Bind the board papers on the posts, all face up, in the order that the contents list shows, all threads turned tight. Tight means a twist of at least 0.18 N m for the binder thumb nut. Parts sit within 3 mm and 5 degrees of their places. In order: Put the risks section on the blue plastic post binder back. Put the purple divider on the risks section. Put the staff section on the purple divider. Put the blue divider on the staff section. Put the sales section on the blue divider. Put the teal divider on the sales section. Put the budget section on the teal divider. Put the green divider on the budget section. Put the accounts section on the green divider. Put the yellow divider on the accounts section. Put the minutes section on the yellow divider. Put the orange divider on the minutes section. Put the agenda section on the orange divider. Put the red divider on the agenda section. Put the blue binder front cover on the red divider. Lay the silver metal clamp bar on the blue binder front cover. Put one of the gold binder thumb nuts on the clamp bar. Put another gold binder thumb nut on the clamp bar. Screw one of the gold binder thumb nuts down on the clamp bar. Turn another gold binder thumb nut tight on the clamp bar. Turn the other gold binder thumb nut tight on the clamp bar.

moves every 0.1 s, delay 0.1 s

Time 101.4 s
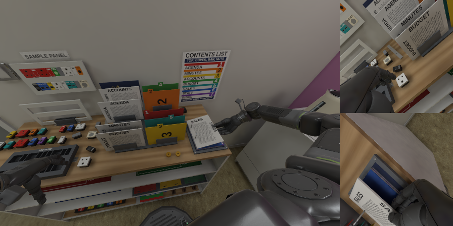C542 R571631363403517485514597517001t516538624i521556625m504554625r487551621l472552610e623561296 L404610285500600500507500400096t515512623i521394624m504394625r487393622l472396602e370559191

R499499500t499499500i500502500m500503500r500503500l500503500
Rt499495500i500505500m500506500r500507500l500506500
Ri500506500r500508500l500507500
Ri500505500l500506500
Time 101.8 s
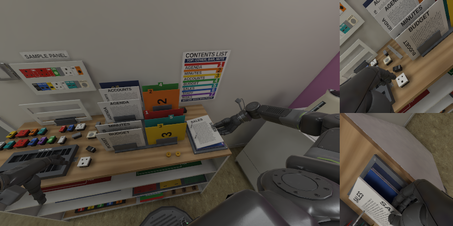C542 R571631363403517485514597517009t515535624i521560625m504558625r487557621l472558610e623561296 L404610285500600500507500400096t515512623i521394624m504394625r487393622l472396602e370559191

Ri500503500l500505500
Ri501500500m500501500
R500500500i500497500
R502501500
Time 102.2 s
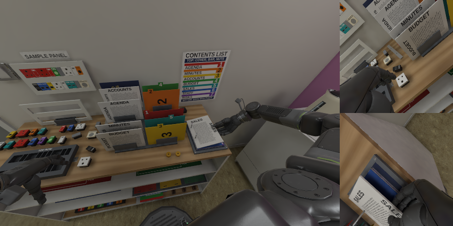C542 R571631363403517485514597517013t515533624i521563625m504560625r487561621l473564610e623561296 L404610285500600500507500400096t515512623i521394624m504394625r487393622l472396602e370559191

R506502501r500501500
R510504502m500502501
R514504503
R515503503
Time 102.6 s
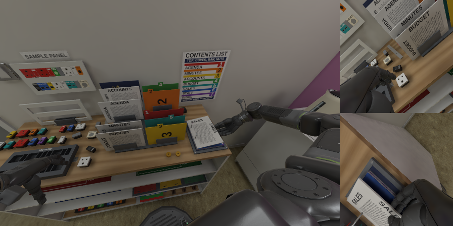C542 R574632363403517485514597517013t515533624i521562626m504561625r487562621l472564610e623561296 L404610285500600500507500400096t515512623i521394624m504394625r487393622l472396602e370559191

R514496503m500499500
R511488502
R507478502501500499500
R502472501502499499500
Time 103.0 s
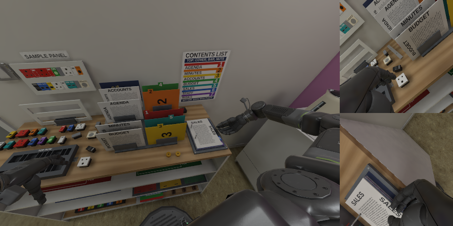C542 R580630364403517485514597517013t515533624i521561625m504561626r487562621l472564610e622562296 L404610285500600500507500400096t515512623i521394624m504394625r487393622l472396602e370559191

R496470500504497497500
R487471499507494494500
R478473498512491492500
R470477497515488490500
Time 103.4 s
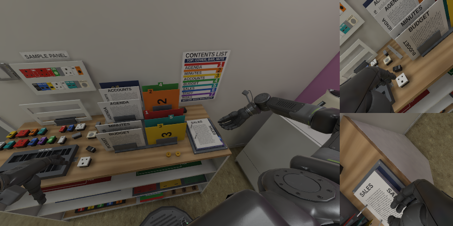C542 R577619364405524481519595525013t515533624i521561625m504561626r487562621l472564610e625557293 L404610285500600500507500400096t515512623i521394624m504394625r487393622l472396602e370559191

R466479497517487488500
R464479497518487487500
R464479496518487487500
R464479496517487488500
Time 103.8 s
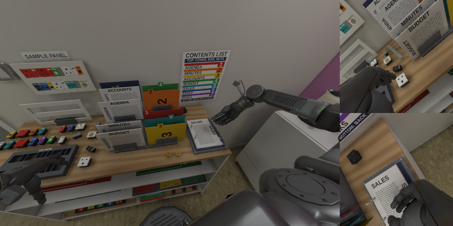C542 R565611362415545473527582551012t515533624i521561625m504561626r487562621l472564610e626554290 L404610285500600500507500400096t515512623i521394624m504394625r487393622l472396602e370559191

R464479496517487488500
R464479496517487488500
R463479495518487487500
R464480495518487487500
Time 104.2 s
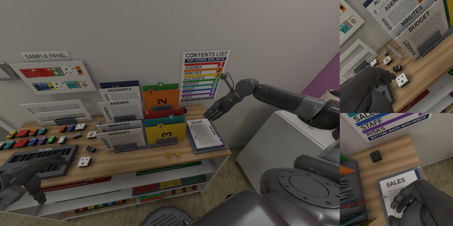C542 R551604360430566472529562573012t515533624i521561625m504561626r487562621l472564610e625554291 L404610285500600500507500400096t515512623i521394624m504394625r487393622l472396602e370559191

R463480495518486488500
R463480495517486488500e488506523
R463481494517487488500
R464482494518487487500
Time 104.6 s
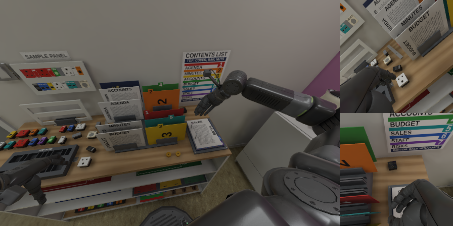C542 R537597359448583479522537590012t515533624i521561625m504561626r487562621l472564610e622558299 L404610286500600500507500400096t515512623i521394624m504394625r487393622l472396602e370559191

R464486493517487487500
R464487494517487488500
R464489494517487488500
R464492494518486488500
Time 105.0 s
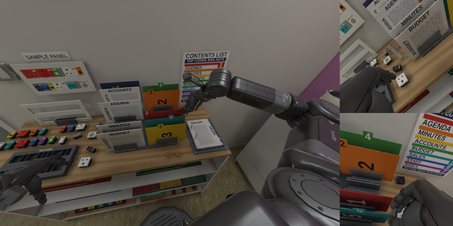C542 R524592357467594493509511599012t515533624i521561625m504561626r487562621l472564610e613561310 L405610286500600500507500400096t515512623i521394624m504394625r487393622l472396602e370559191

R464494493518486487500
R464496492518487487500e464503528
R465497493517487488500
R467498493516487488500
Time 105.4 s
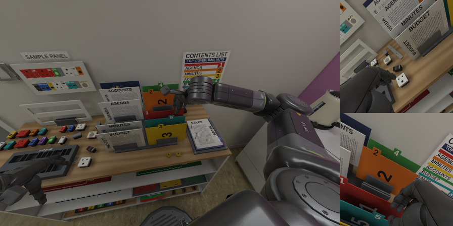C542 R510590355484598512490486598012t515533624i521561625m504561626r487562621l472564610e600563322 L405610286500600500507500400096t515512623i521394624m504394625r487393622l472396602e370559191

R471501494515489490500
R478506495512492492500
R486510497507494495500
R494510498503497498500
